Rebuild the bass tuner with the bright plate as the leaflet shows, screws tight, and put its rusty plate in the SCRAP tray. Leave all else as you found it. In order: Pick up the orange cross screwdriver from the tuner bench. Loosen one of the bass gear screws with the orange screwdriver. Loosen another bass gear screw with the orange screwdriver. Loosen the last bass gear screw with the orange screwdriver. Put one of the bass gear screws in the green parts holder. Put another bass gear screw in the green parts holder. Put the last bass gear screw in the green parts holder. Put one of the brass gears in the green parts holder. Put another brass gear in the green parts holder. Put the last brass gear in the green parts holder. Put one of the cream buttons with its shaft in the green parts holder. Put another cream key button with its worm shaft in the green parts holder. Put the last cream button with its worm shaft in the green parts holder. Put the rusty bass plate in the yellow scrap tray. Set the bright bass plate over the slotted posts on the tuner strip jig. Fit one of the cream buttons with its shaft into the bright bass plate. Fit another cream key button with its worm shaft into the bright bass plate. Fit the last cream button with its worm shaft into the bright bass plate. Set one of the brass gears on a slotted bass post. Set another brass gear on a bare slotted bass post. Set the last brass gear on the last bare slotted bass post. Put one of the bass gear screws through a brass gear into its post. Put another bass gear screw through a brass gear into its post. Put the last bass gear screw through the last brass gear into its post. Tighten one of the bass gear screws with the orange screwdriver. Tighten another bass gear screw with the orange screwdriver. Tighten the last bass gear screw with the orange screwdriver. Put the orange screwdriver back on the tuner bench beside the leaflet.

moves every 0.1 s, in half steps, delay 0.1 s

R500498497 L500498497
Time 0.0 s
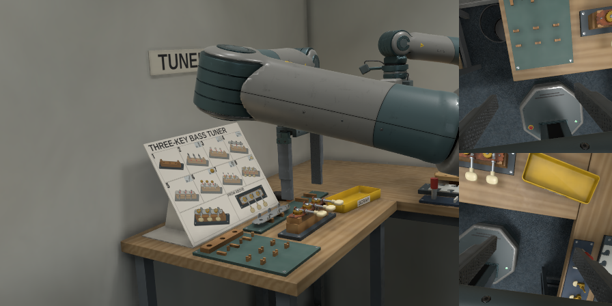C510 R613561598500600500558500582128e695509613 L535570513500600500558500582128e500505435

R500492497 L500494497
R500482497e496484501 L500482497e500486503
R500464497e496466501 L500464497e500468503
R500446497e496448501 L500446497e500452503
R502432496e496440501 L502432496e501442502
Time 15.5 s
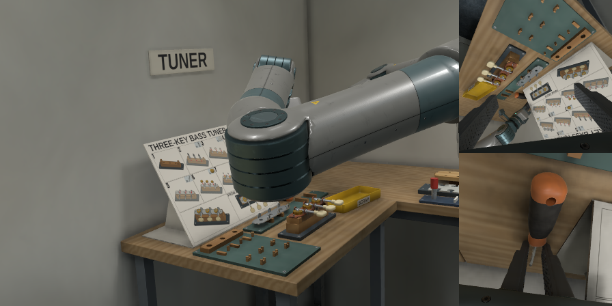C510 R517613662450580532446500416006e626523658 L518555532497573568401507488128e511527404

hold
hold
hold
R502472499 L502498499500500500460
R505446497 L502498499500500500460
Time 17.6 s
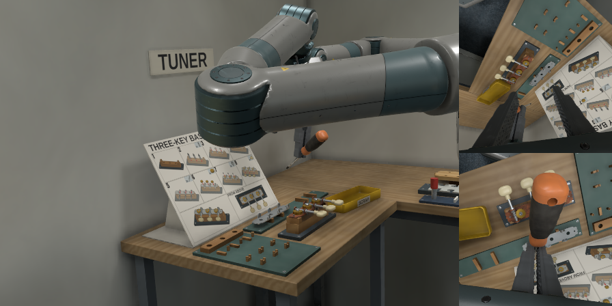C510 R545567594487599497410487458005e617499656 L534537537498584554400503492059e501513427

R501448324442548470500e428512460 L570418520478506503500
R499450337448546471500e439518465 L554438514484504501500
R498460367457538476500e453522472 L532464507
R497468397466528482500e470516482 L517482503496502501500
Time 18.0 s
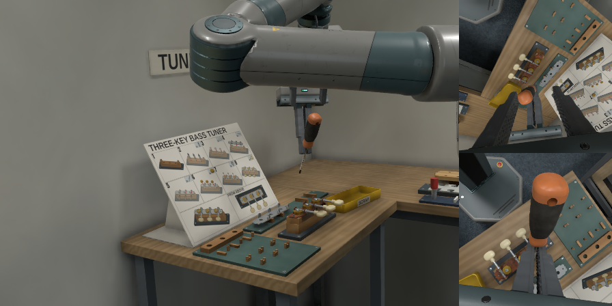C510 R545560567499595469401495486005e605500650 L544524541498590543400500495059e498494447

R498480438479516490500e483514490
R500488468
R502494489496504498500
hold
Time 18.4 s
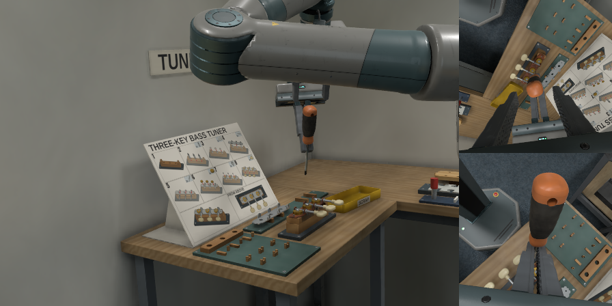C510 R545557557502591458400500495005e601502647 L545523541498591542400500496059e499491451

hold
hold
L503518508
L501542519
L503572532
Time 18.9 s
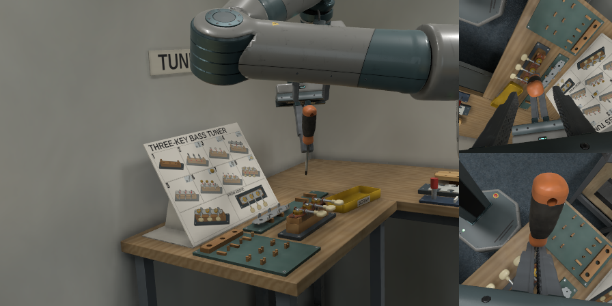C510 R545557557502591458400500496005e601502647 L545523541498591542400500496059e498492451

L501588540
L501590540
L502582538
L502562528
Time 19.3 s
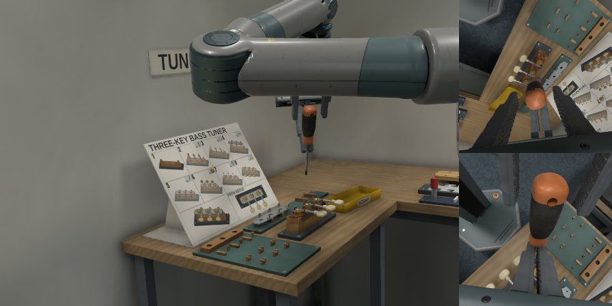C510 R545557557502591458400500496005e601502647 L545536547498591542400500496059e498501455

L502546520
L502530513
L503518508
L502508503
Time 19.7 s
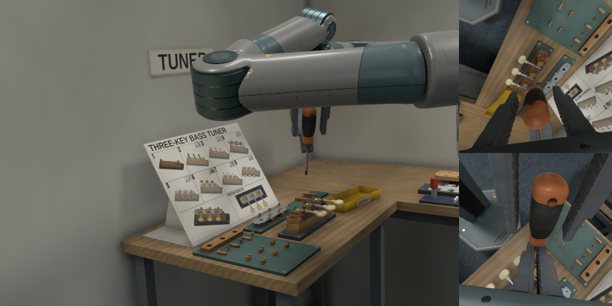C510 R545557557502591458400500496005e601502647 L545545551498591542400500496059e498507458

hold
L502500499
L502498499500500500460
L502498499500500500460
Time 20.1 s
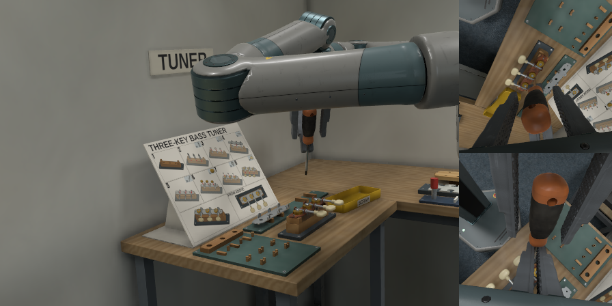C510 R545557557502591458400500496005e601502647 L545546552498591542400500496059e498508459

L502498499500500500460
L502498499500500500490
L502498499500500500490
L502498499500500500490
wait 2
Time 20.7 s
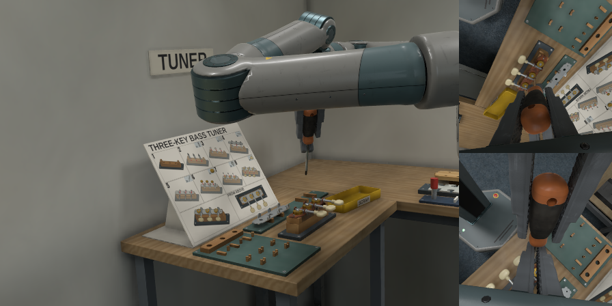C510 R545557557502591458400500496005e601502647 L545546552498591542400500496033e498508459

hold
hold
R503498498500500500517
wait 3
R501486504
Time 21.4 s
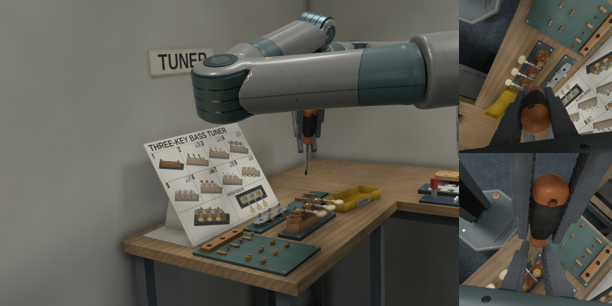C510 R545557556502591458400500496022e601502647 L545546552498591542400500496033e498508459

R500466514
R511452541 L503500500499490496500
R535454575 L501504504496474488500
R558466608 L499510513492450479500
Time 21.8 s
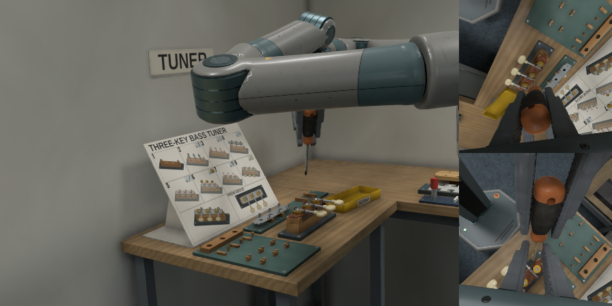C510 R545552560502591458400500496022e602500648 L545546552498591542400501493033e498508459

R576480630 L497514519488426469500
R586492640500496500500 L496518525486406463500
R591500644500492500500 L492522527484392460500
R589512642501474504500 L492524527483386461500
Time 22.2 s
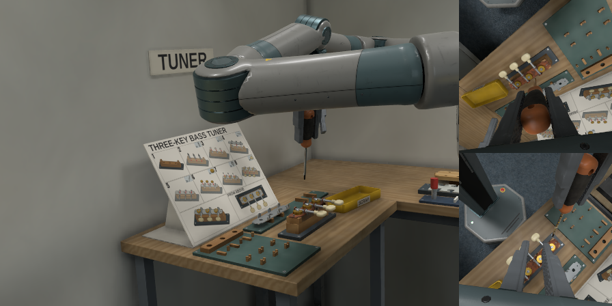C510 R557549581501591458400499496022e620500658 L544549555498594535413516454033e498509464

R588526636504448512500 L491524528481382462500
R581544627505418518500 L492522527482378467500
R572554611509396523500e554526511 L491522528481376469500
R561562594510384525500e529524504 L491522526482376474500
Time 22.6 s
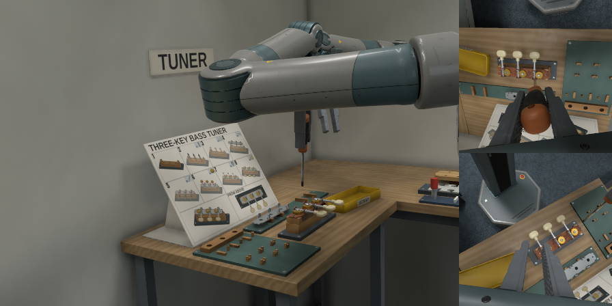C510 R570553603507591460406492467022e641504664 L542553561499597524464522409033e500511474

R553564583511380526500 L489522527483376475500
R548564576511378526500 L491522526483374480500
R544564574509378528500 L491524526481374484500e514480549
R541562574509378528500 L493522525482376488500e515466550
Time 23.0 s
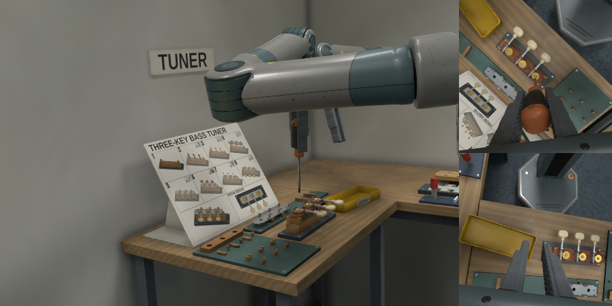C510 R579564617515595473448484416022e647508665 L541557565500599513534512407033e502512483

R541562574509378528500 L491518526483384493500
R540562575509378528500 L493516522485400496500
R539562573509378528500 L494510516489422498500
R535560571508382526500 L497506509492446499500
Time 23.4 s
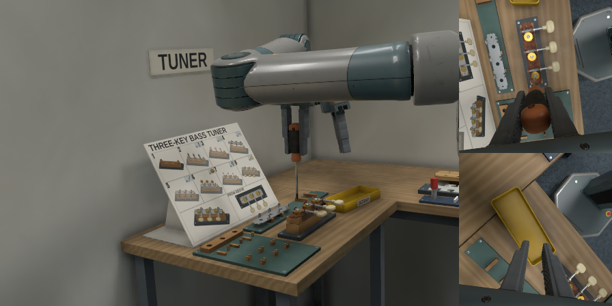C510 R585575630513598488515486402022e655512665 L539561570500600502583502444033e505507491

R533556565510388525500e579504498
R529548555508404521500
R521536541507424517500
R516522526504448512500
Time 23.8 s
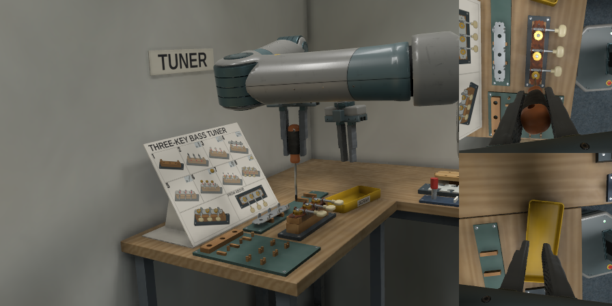C510 R590584641504600498569496428022e668513665 L539562571500600500592500460033e506508494

R509512513
hold
hold
hold
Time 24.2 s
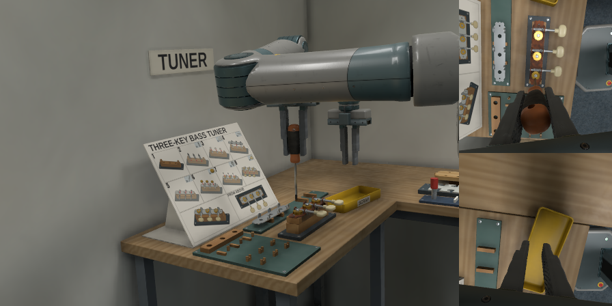C510 R592586643500600500581500441022e673513665 L539562571500600500592500460033e506508494

hold
hold
hold
R499496496 L501498494
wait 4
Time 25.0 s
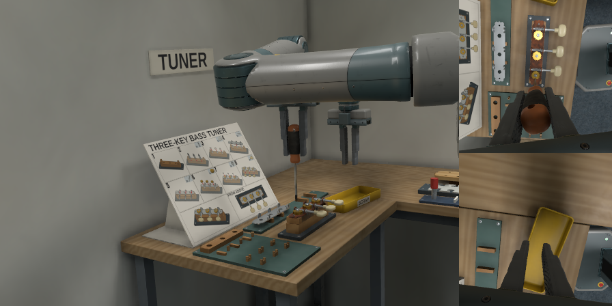C510 R591586643500600500581500441022e673513665 L539562571500600500592500460033e506508493

L502498496500520500500e500496500
L500498497500542500500
L500496497500574500500
L502498499502600499500
